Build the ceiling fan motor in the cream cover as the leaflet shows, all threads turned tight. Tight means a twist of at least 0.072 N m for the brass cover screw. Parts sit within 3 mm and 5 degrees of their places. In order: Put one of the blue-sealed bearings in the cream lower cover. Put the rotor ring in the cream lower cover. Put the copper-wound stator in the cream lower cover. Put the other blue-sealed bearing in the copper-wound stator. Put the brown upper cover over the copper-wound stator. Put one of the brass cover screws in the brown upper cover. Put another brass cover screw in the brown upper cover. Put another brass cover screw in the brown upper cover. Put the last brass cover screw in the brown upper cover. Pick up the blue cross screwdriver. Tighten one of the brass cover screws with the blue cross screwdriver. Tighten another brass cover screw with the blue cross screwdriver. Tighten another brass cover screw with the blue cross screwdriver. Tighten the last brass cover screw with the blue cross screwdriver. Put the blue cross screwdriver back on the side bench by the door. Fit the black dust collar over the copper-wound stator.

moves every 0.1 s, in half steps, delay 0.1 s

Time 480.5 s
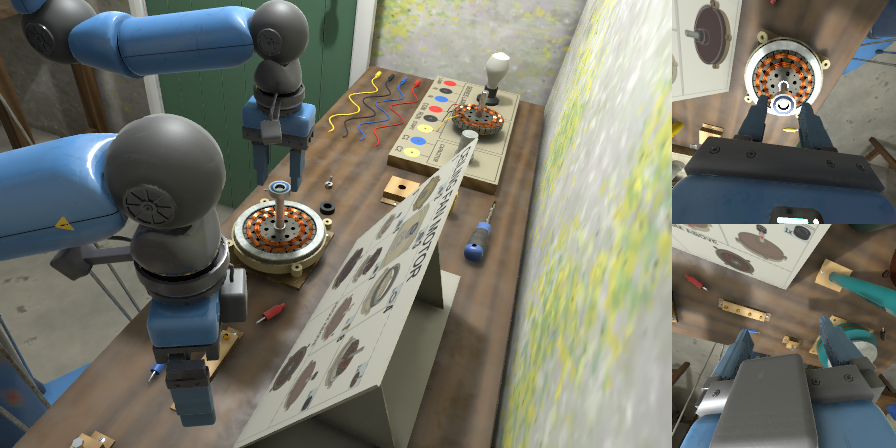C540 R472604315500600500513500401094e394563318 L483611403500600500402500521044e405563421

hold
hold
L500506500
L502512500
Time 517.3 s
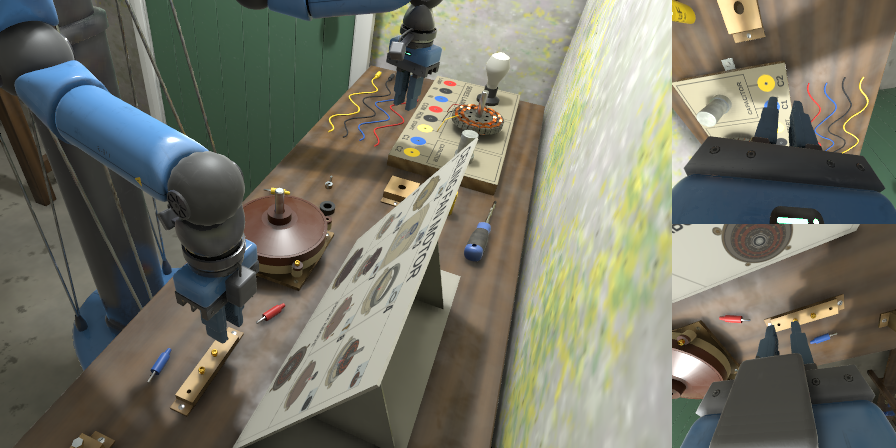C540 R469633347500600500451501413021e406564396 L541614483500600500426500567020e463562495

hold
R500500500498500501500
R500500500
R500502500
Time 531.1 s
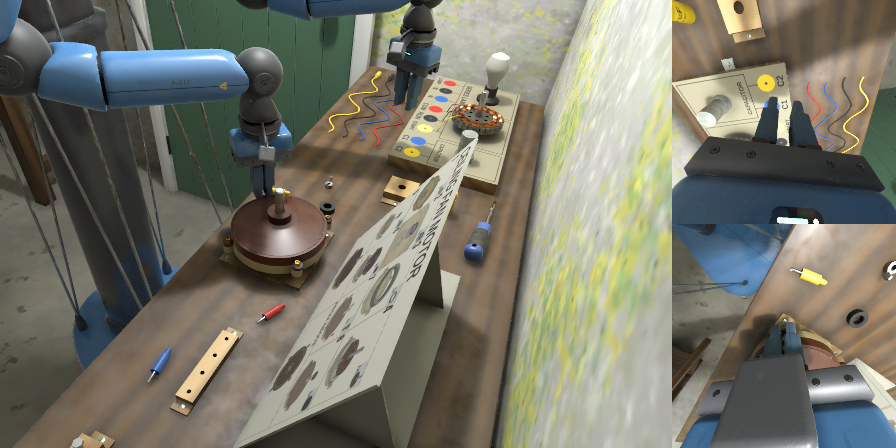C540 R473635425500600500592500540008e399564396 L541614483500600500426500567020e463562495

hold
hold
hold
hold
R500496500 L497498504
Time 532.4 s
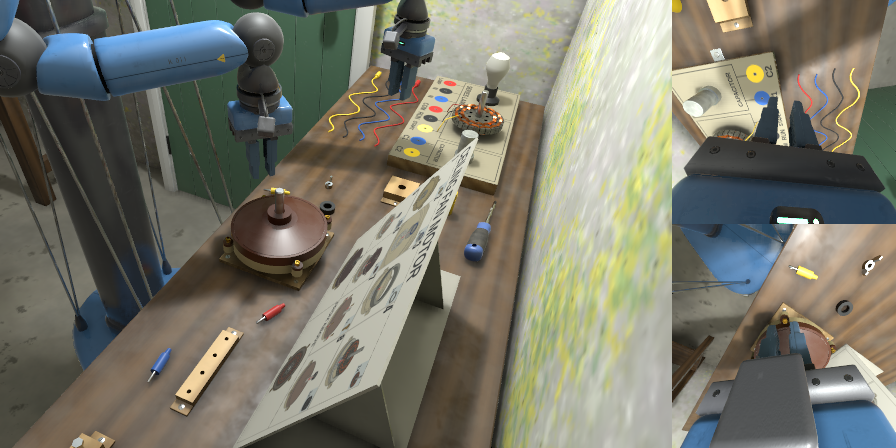C540 R473622425500600501592500540018e398564396 L539612490500600500426500567020e460563496

hold
hold
hold
hold
B500500497
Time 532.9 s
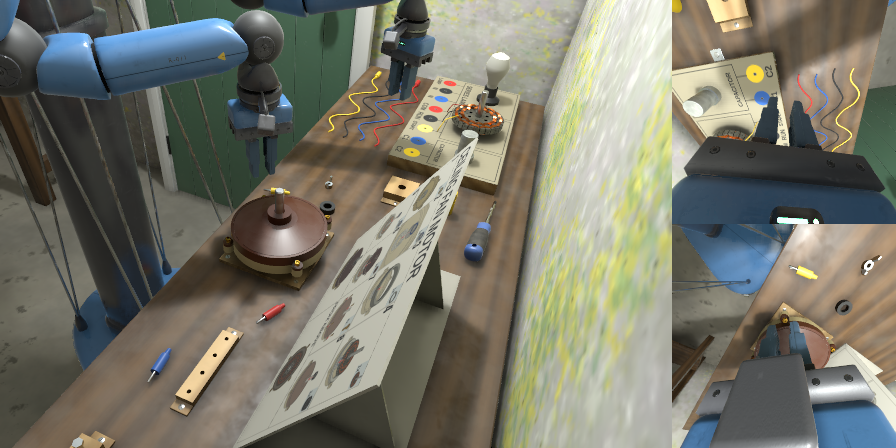C540 R473622425500600500592500540018e398564396 L539612490500600500426500567020e460563496

B499504489
B498509478
B498514467
B498519456
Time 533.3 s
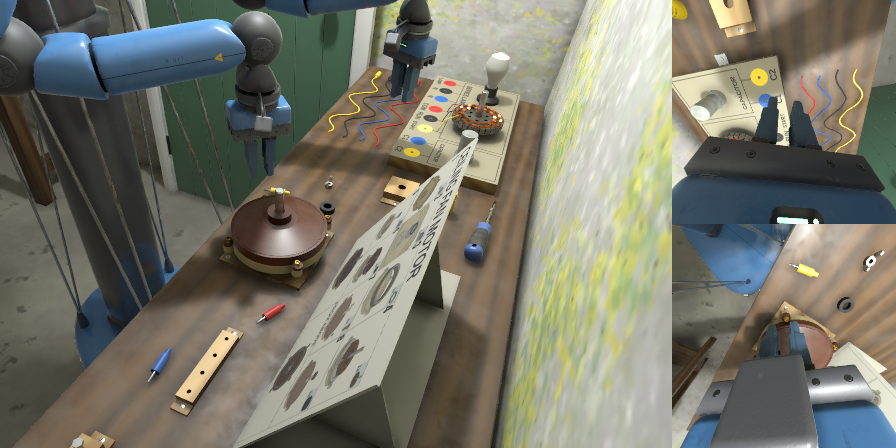C540 R472622424500600501593500537018e397564398 L540612487500600500428500569020e461563496

B497523447
B497526439
B497528433
B497530428
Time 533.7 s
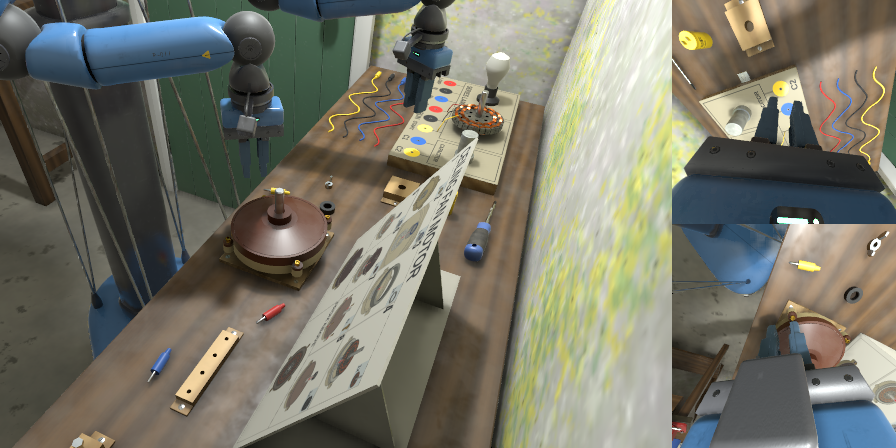C540 R469622424500600501598500522018e391564410 L546612475500600500440500580020e470563496

B497531425
B497532423
B496532424
B496531427
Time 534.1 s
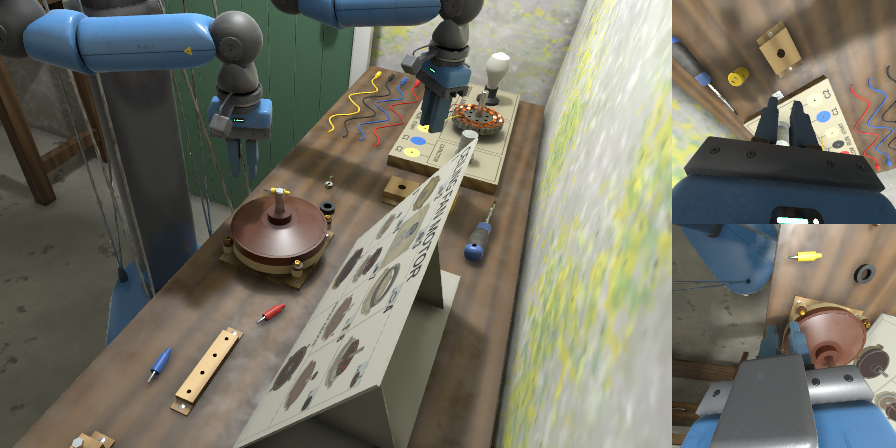C540 R465622423500600501600500499018e385564427 L552612455500600500460500592020e482563493

B497529430
B498527436
B497524443
B497520452
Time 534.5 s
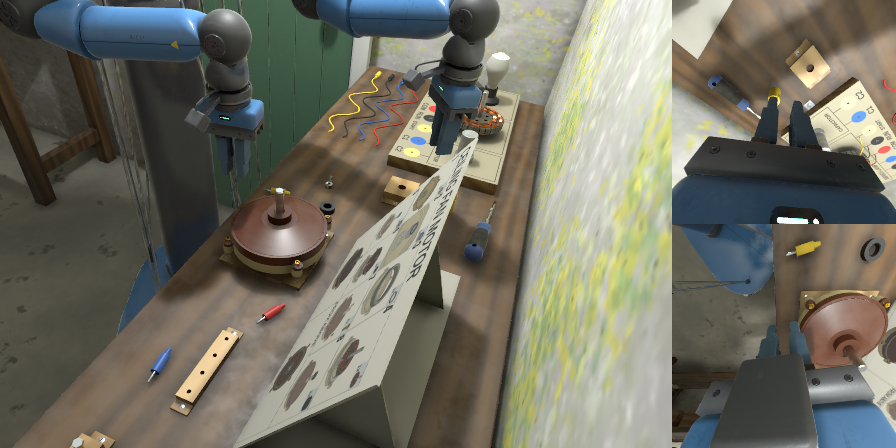C540 R461622424500600500597500478018e384564445 L553612436500600500480500598020e493563488

B498515462
B499511473
B499507484
hold
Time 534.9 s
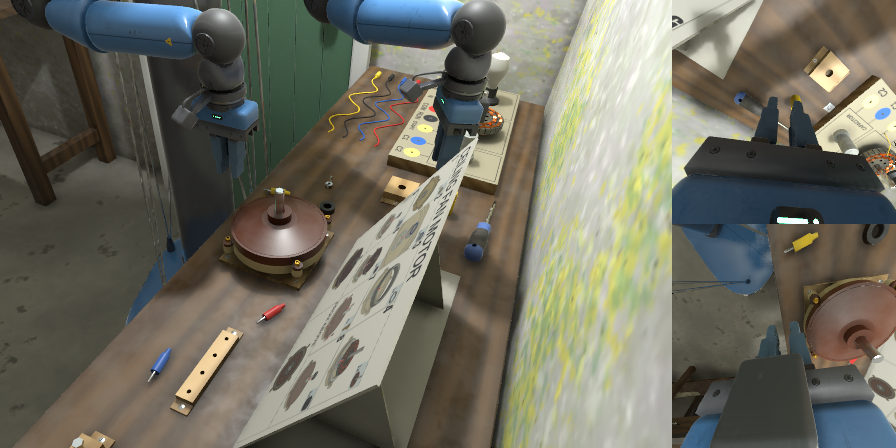C540 R459622424500600500594500466018e385564454 L551612425500600500492500600020e498563484

hold
L519508500500482500530 B500500500
L545516505500460500500
L578528519500434500500
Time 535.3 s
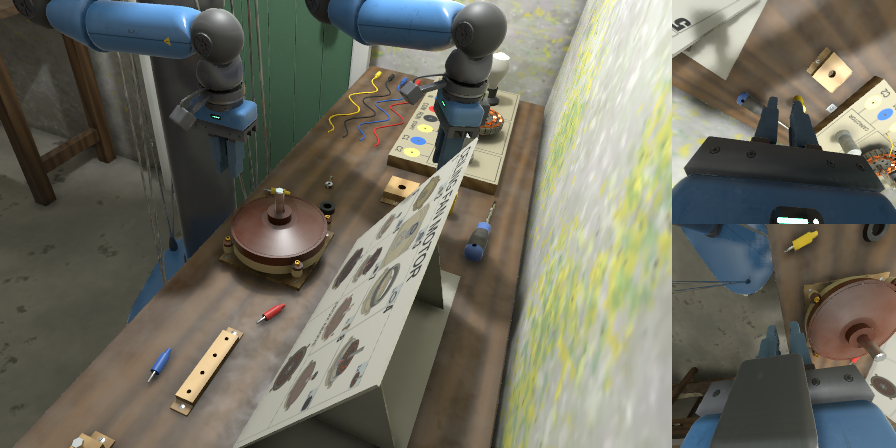C540 R459622424500600500594500465018e385564455 L553613424500600500488500599020e500562483

L604536529500412500500
L607538517500402500500
L589536496501404498500
L548526473501428498500
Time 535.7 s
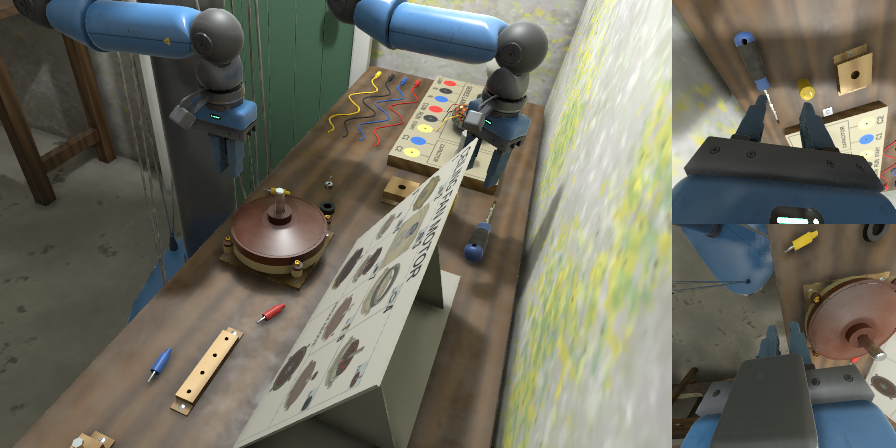C540 R459622424500600500594500465018e385564455 L572620428499600500433499574050e511560478

L512516462501458498500
L495506473499480497500
hold
hold
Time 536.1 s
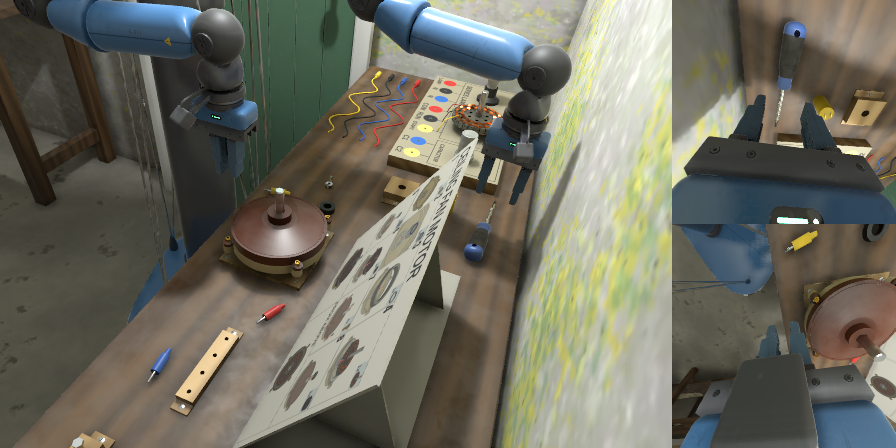C540 R459622424500600500594500465018e385564455 L579625423500600500410500544050e517556473

hold
L503500499
hold
L501504498
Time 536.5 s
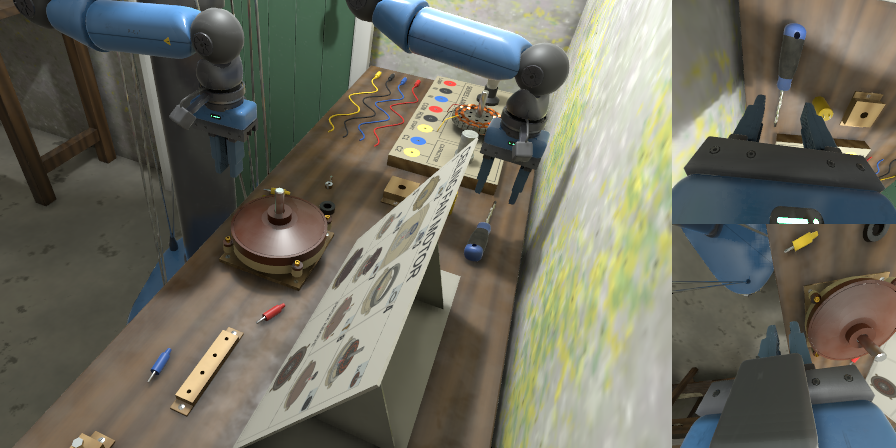C540 R459622424500600500594500465018e385564455 L578624423500600500410500544050e517557473

L498514499500502500500
L500530500
L500550500502502501500
L500560500502504501500
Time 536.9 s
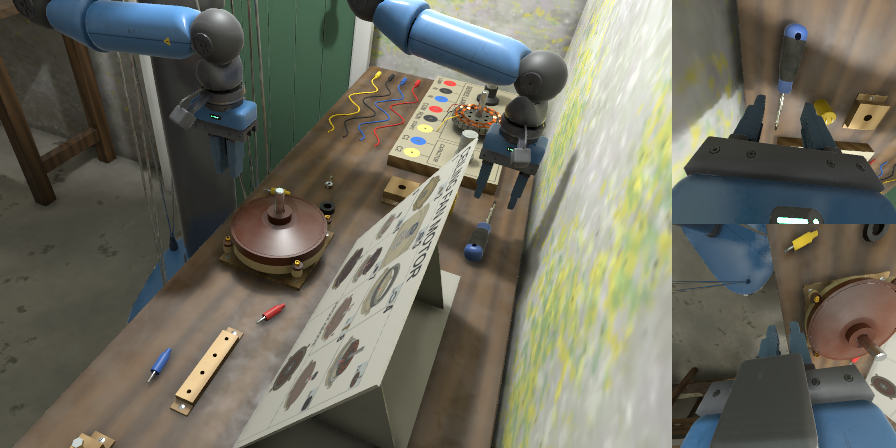C540 R459622424500600500594500465018e385564455 L578628422500600500411500545050e517556472

L500558500
L501550498
L500542500
L500530500
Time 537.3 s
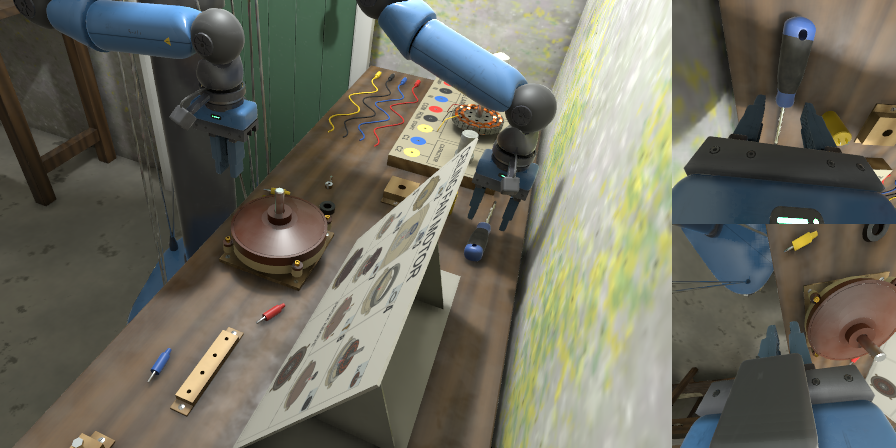C540 R459622424500600500594500465018e385564455 L579641422499600501411499546050e521554469

L499520502
L500510500
hold
hold
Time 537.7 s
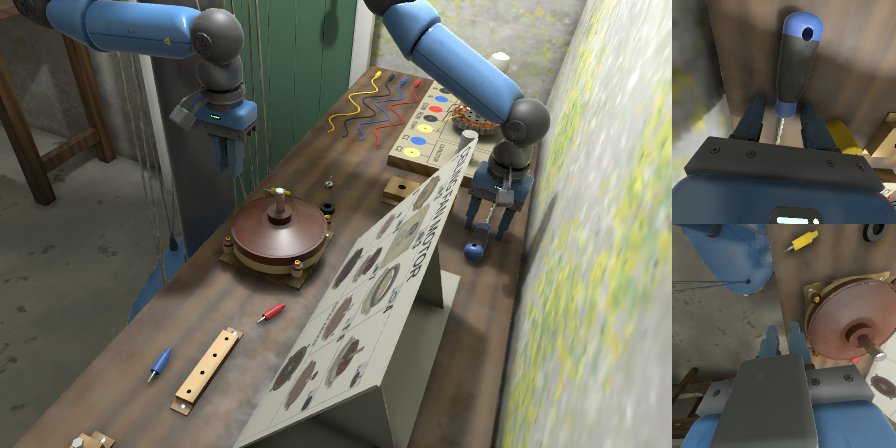C540 R459622424500600500594500465018e385564455 L579646422500600501411499546050e523552467

L500500500500500500460
L500500500500500500460
L500498500500500500460
hold
hold
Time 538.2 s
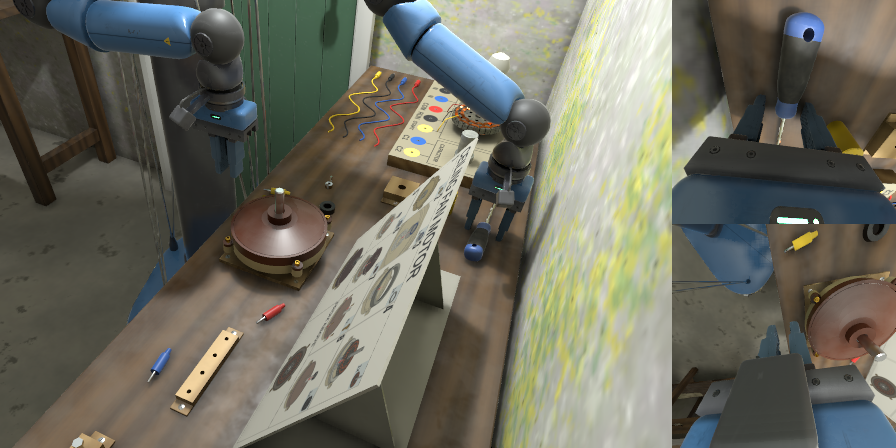C540 R459622424500600500594500465018e385564455 L579646422500600501411499546046e523552467

L497500501500500500462
hold
L500500500
hold
hold
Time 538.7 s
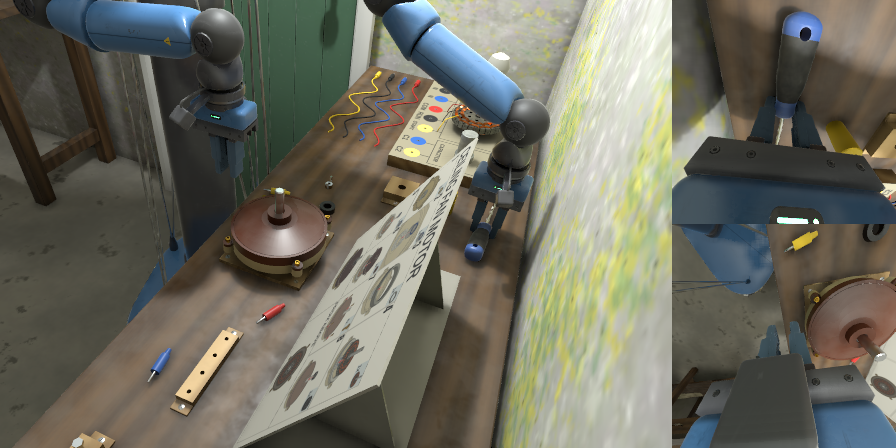C540 R459622424500600500594500465018e385564455 L579646422500600501411499546026e523553468

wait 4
L502500501
hold
hold
hold
R494498500500516500537 L500490500
R487496500500534500500 L499478502
R477494498500560500500 L495450507
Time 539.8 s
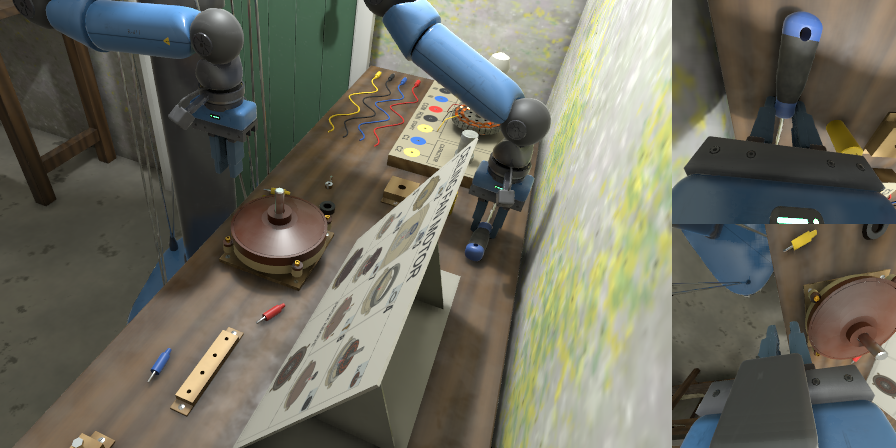C540 R458622424500600500592500460018e385564455 L579645422500600501411499546026e523553468

R467492499500582500500 L486424514
R460492500500592500500 L470408523500502500500
R460494500500596500500 L457402531
R460494500500598500500 L442404532500504500500
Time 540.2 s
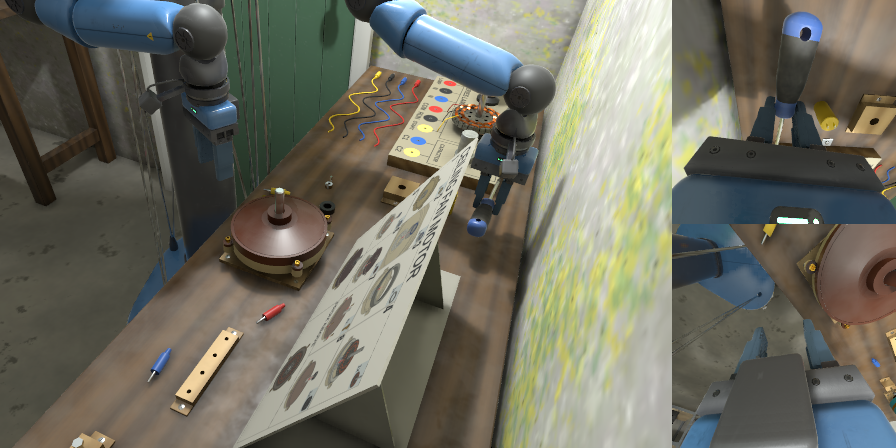C540 R452620424500600500556500417055e379563458 L576630425500600500412500547026e514558475

R461494501500600500500 L428408530499504502500
R461494503502602501500 L414416522496504505500
R457492502502600501500 L404426514490504509500
R442476501499582502500 L394436505481504519500
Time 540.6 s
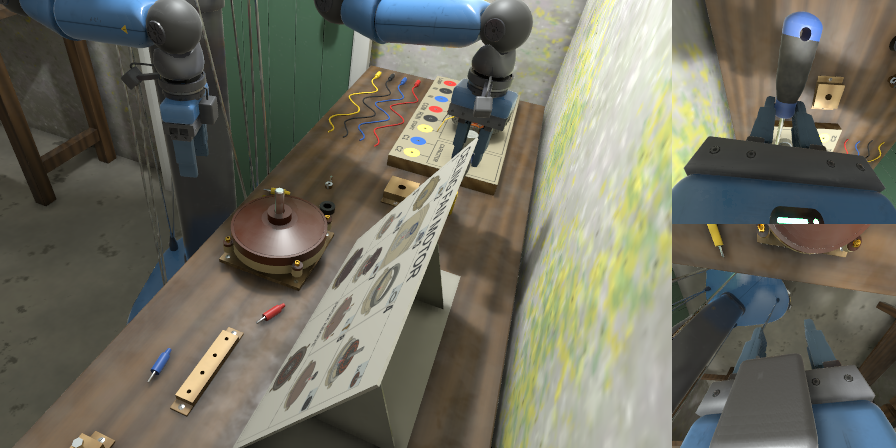C540 R443619424501600500483501401055e373562463 L561610431500600498413501549026e501562485

R430458499499562502500 L385444495470504525500
R462436482500534500500 L378454486465504528500
R506422460500512500500 L373464480462504529500
R522444450 L375476475462504529500
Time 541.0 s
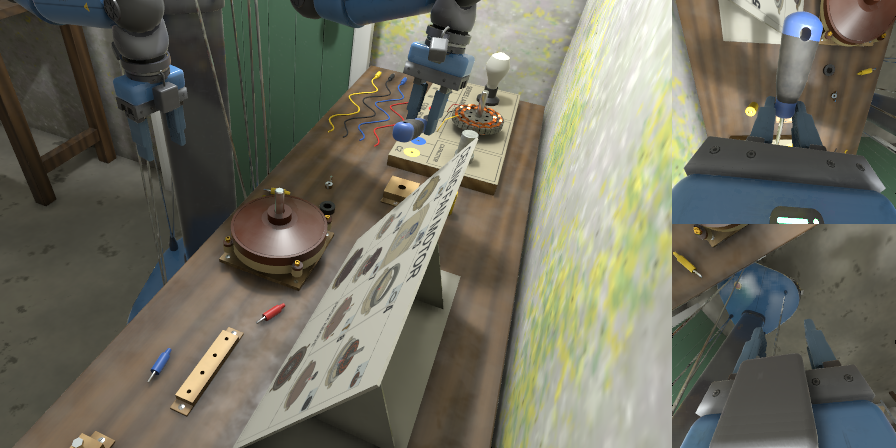C540 R432610423501600500440501420055e368560470 L536598431484596479415498552026e489564495

R517478453 L375486468462504529500
R508496471 L375492464460504528500
L375498464460504528500
L373504463460502528500
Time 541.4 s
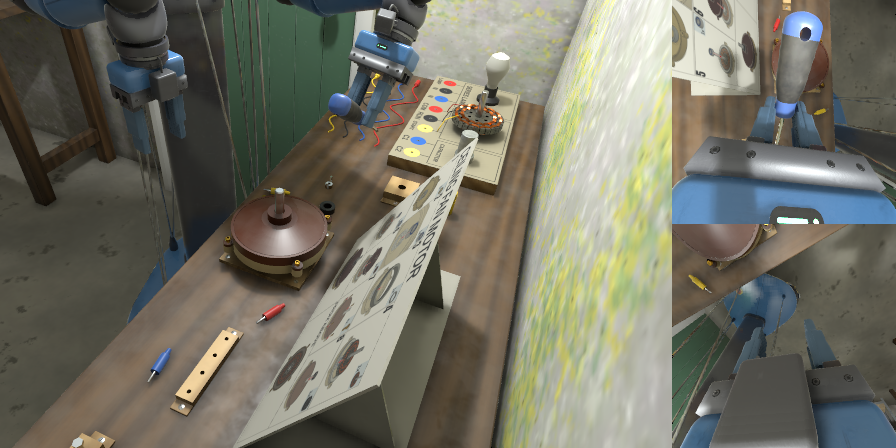C540 R435603413500600501439501421055e377562465 L509594424465582454417496556026e476562509

L376510462460502528500
L381518460458502528500
R503500499 L386524457458502528500
L388528456460502528500
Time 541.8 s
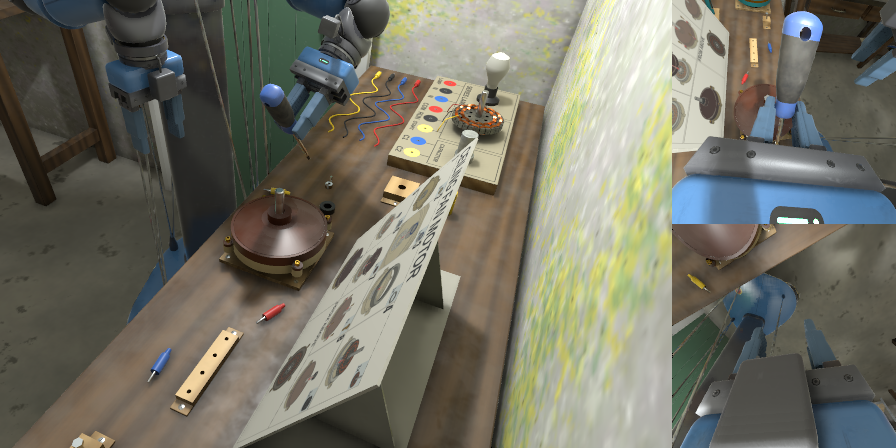C540 R435602414500600500439500421055e377562465 L481596416449556434419497559026e474558524

L393532460461500526500
L410534468467500522500
L428532476474500518500
L438528478478500515500
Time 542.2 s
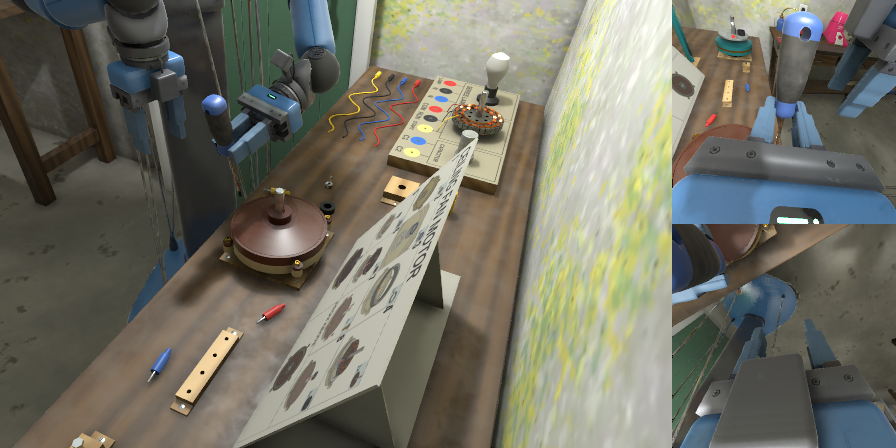C540 R435603414500600500439500421055e377562465 L459602407441525423421499561026e486559526

L448524484481500512500
L462520488486500510500
L479512494492498506500
hold
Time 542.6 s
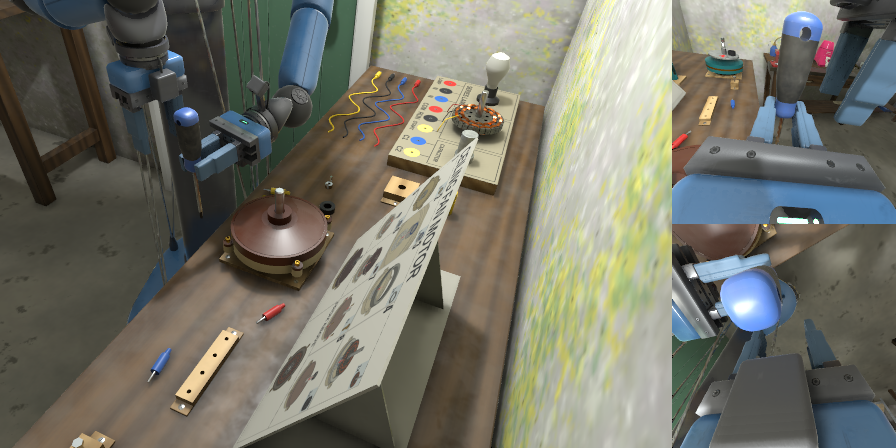C540 R435603414500600500439500421055e377562465 L447607403439507421421500561026e492561517

L499500502500500500500
hold
hold
hold
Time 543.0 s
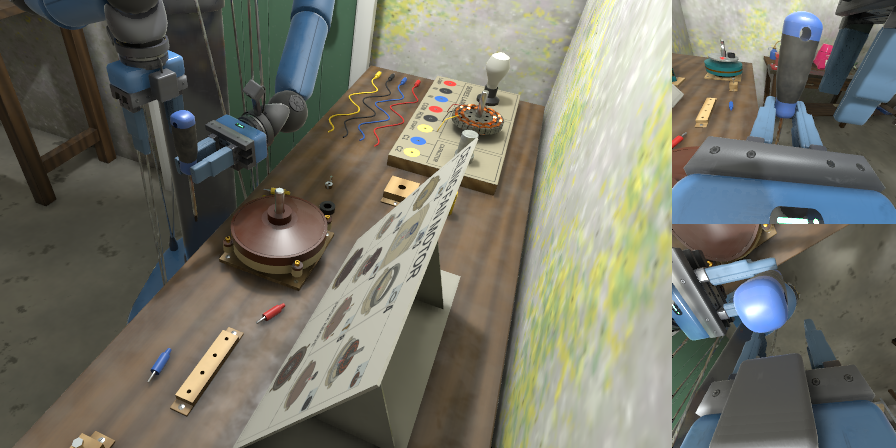C540 R435603414500600500439500421055e377562465 L446608403439506421420500561026e492561516

R506500494
R517500489
R528498482
R536498477
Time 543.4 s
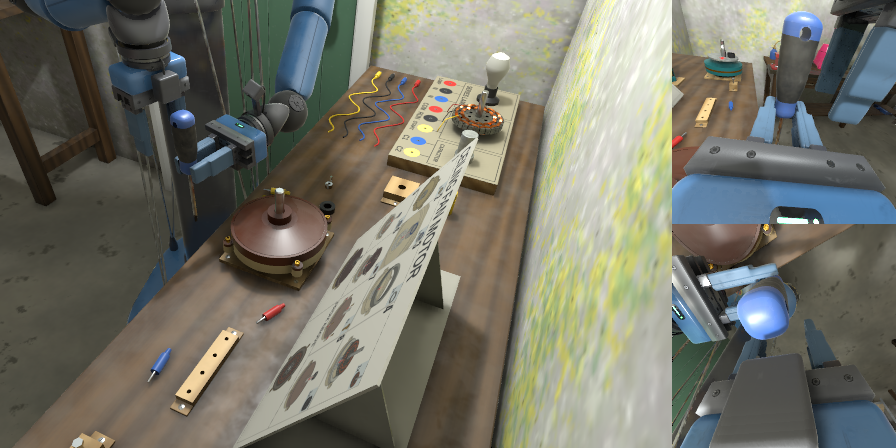C540 R437603412500600500439500421055e378563463 L446608403439506421420500561026e492561516

R540500472
R540500472
R531498479
R519498488
